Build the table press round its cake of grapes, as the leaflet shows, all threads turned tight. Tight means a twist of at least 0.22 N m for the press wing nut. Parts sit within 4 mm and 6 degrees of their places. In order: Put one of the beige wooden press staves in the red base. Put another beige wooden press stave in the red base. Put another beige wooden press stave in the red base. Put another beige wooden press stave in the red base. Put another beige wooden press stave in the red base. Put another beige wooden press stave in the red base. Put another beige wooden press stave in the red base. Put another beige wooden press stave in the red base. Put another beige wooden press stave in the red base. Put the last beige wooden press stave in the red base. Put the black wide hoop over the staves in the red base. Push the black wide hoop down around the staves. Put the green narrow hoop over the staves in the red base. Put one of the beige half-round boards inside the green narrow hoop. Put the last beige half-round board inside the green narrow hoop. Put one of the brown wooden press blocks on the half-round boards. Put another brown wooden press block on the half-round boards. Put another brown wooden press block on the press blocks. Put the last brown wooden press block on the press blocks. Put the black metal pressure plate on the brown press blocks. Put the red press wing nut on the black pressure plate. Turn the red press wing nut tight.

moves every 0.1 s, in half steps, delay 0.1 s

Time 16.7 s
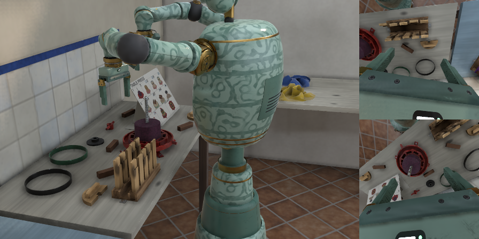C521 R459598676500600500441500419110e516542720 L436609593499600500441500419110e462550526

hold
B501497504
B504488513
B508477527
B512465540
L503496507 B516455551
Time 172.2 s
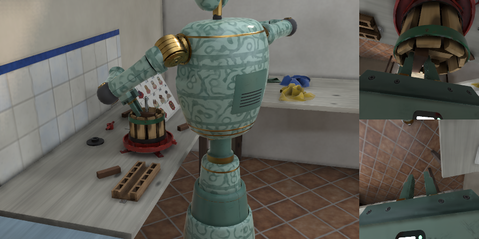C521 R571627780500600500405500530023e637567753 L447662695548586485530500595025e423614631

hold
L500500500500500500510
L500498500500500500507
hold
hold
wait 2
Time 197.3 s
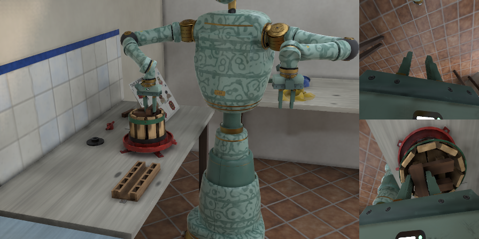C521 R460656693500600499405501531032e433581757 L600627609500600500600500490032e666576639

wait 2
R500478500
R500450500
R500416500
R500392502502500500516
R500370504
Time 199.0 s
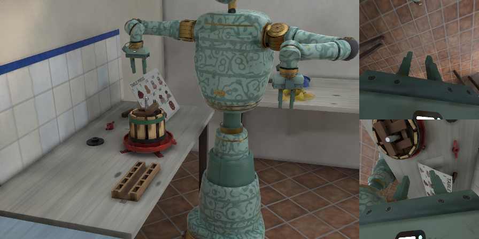C521 R445618730504600508407501536048e441569797 L600627610500600500600500490032e666576639

R450532633510506498500e571530590
R448532634512506498500e570524578
R448534634512504496500
R448534634512506496500
R448534634512506496500
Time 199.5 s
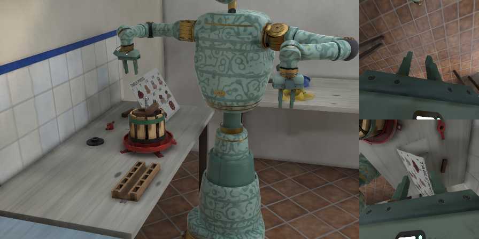C521 R432627764508599515409501541048e458576820 L600627610500600500600500490032e666576639

R448534634512506496500e543494533
R448536634510506496500e533498523
R450546628510506498500e522500515
R454562621512506496500e506506504
R463588601514506496500e490520492 Le500500500
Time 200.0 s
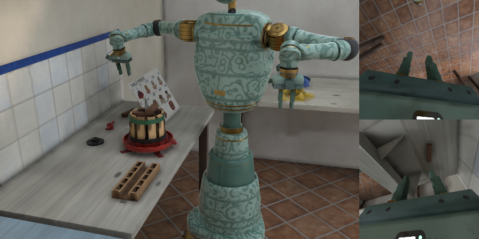C521 R419636798513597523411501547048e469574828 L600627610500600500600500490032e666576639

R472612575514506496500e475530479
R483628545512506496500
R493628522510504496500
R498600508e457514463
R498564504504502500500e467500469
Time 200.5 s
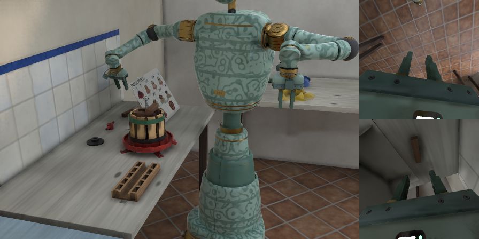C521 R413666814520593531414501552048e461581822 L600627610500600500600500490032e666576639

R500546502e469496471
R500540504502502500500e461480463
R500544502e444468442
R502550498504502500500
R502558496504502498500
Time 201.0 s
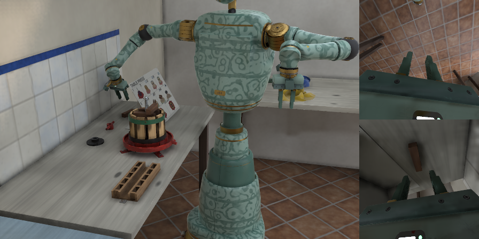C521 R413680815522592534415500553048e450578811 L600627610500600500600500490032e666576639

R502556498502502498500
R502542498
R502524500
hold
hold
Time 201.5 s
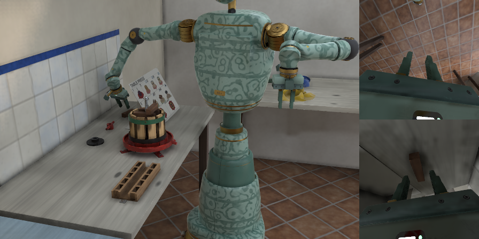C521 R413691815523591536416500554048e440581794 L600627609500600500600500490032e666576639

hold
hold
R504514502500502500500e500514496
R508528504e498526488
R508544504e499540478
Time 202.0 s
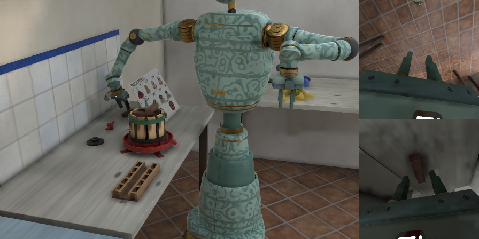C521 R414693815523591535416500555048e440582794 L600627610500600500600500490032e666576639

R506548502500502500500e499550474
R506544502e503546478
R504530502e504532488
R502514502
hold
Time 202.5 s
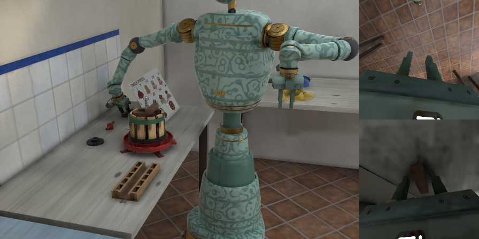C521 R415703816523590536417500556048e440593789 L600627609500600500600500490032e666576639

hold
R500498500500500500460
R500500500500500500460
R500500500500500500460
R500500500500500500490
R500500500500500500490
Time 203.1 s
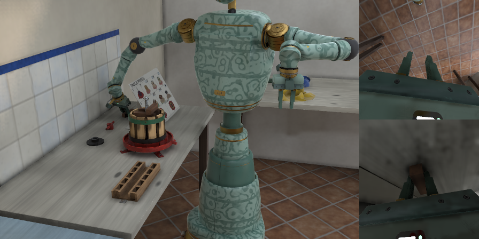C521 R415703816523591536417499556025e440593788 L600627610500600500600500490032e666576639

R500500500500500500490
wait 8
R500480500
R498452500e501454536
R498418500e510430564
R500394502
R500374500
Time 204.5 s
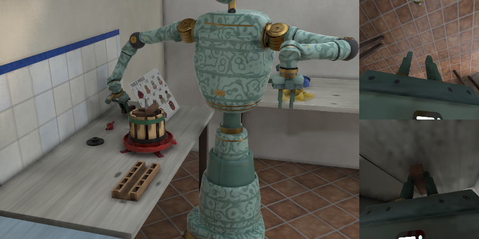C521 R414694816523591536417499555025e441584796 L600627609500600500600500490032e666575639

R500364500
R500360502
R502360500
R502364492
R507366480
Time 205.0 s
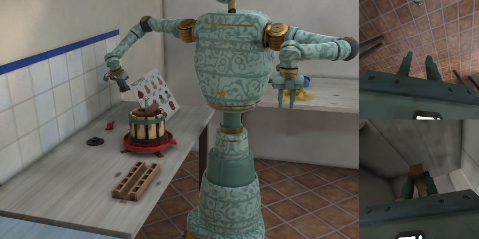C521 R415660816522591535417499555025e455566817 L600627610500600500600500490032e666576639

R513382454502498498500
R520400427500494498500
R527430399500492496500
R532456381500492496500e475508479
R536474369500492496500
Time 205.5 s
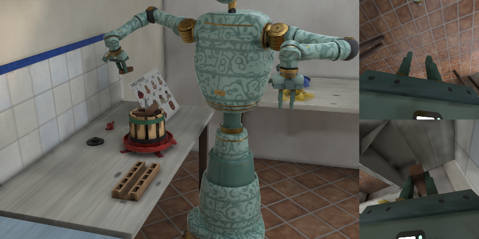C521 R418631801521591536415498552025e460555820 L600627610500600500600500490032e666576639

R536482365498492498500
R538486365498492498500
R538486367498492498500
R538484365500492498500
R536484367500490498500
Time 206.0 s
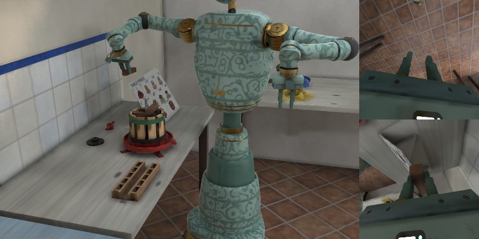C521 R427626767518591538411499546025e448563809 L600627610500600500600500490032e666576639

R536486367498490498500e445570398
R536486365498492498500e452546382
R534482367500492498500e460514377
R534482369500490500500e470494373
R534490371500490500500e480484371
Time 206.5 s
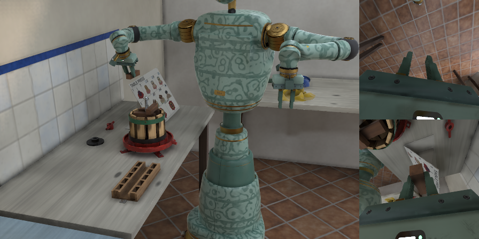C521 R436622732516590539408500538025e435577781 L600627609500600500600500490032e666576639

R534502375500492500500e492486376
R529530393498492500500e501498394
R525558417e509514414
R516592446498496498500e510534444
R509608470e511554468
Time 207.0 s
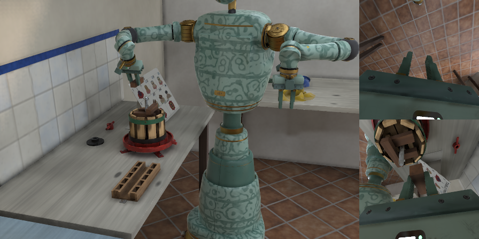C521 R443626702513590541405499531025e433575751 L600627609500600500600500490032e666576639

R506606488
R502582498
R502554504
R502528504
R502512502
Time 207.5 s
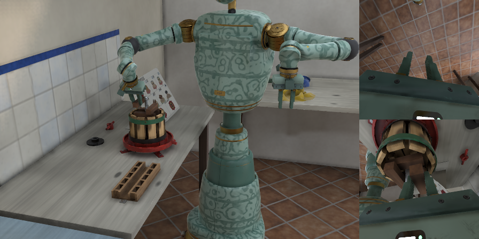C521 R445648698513590541405500530025e436586746 L600627609500600500600500490032e666576639

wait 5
R500498502
hold
hold
hold
R506512500
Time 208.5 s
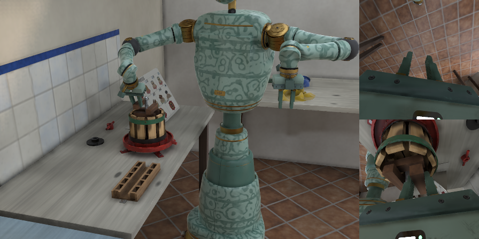C521 R445650698513590540405500530025e436587746 L600627609500600500600500490032e666576639

R512524500
R510526500
R504518500
R500510500
R500502500
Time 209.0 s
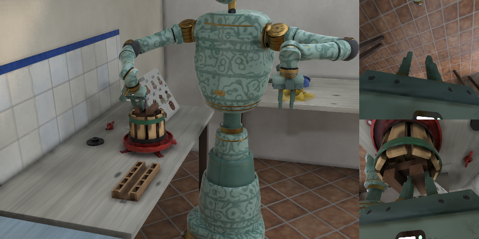C521 R446655698513590541405500530025e437590746 L600627609500600500600500490032e666576639

hold
hold
R500498500500500500510
R500500500500500500507
hold
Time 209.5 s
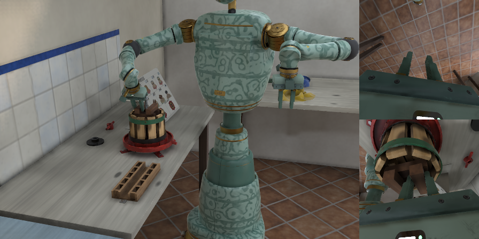C521 R446655698513590541405500530035e437590746 L600627609500600500600500490032e666576639

hold
R500498502
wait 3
R500478500
R500456500
R496434502498504500500
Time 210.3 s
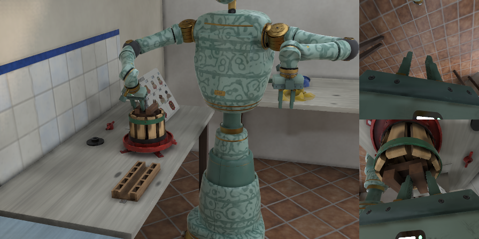C521 R446654698513590541405500530032e436589746 L600627609500600500600500490032e666576639

R488426506496508502500
R472446509492518504500
R456484513486530506532
R433528518478544511500
R415562523474554515500
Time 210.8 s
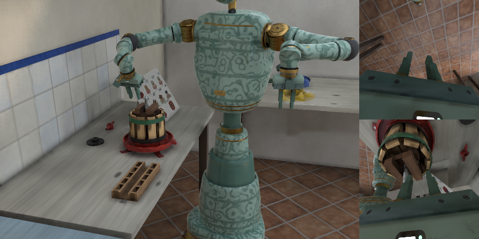C521 R441641699515593533409500542037e434583753 L600627609500600500600500490032e666576639

R403580529473562521500
R397586531473564525500
R395588531477564529500
R391588533479566533500
R389588535483566535500
